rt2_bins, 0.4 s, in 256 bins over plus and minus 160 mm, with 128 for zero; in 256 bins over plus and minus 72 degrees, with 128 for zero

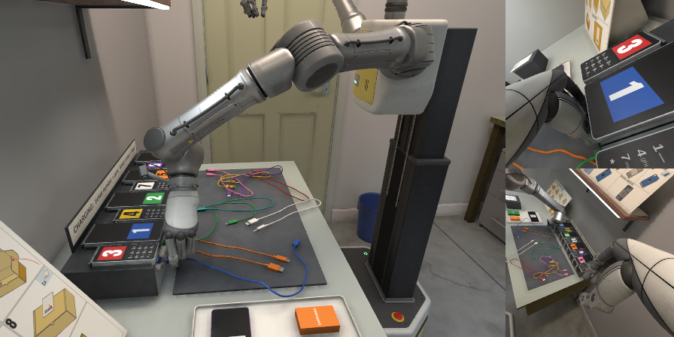R 477 -167 519, -12 12 -99, 72 69 0, 23, tips 15 31 134, 25 70 135, 6 71 135, -11 71 131. L 675 571 25, 9 5 -99, 20 -98 -3, 3, tips 17 -37 122, 19 -63 123, 7 -48 67, -11 -46 60. Base. Camera 516 1117 487, -1 -91 -41, -100 1 0

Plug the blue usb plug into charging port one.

0 128 128 128 128 128 128 198 128 128 128 128 128 128 128 128 128 128 128 128 133 128 129 128 128 128 255 128 128 128 128 128 128 128 128 128 128 128 128 128 128 128
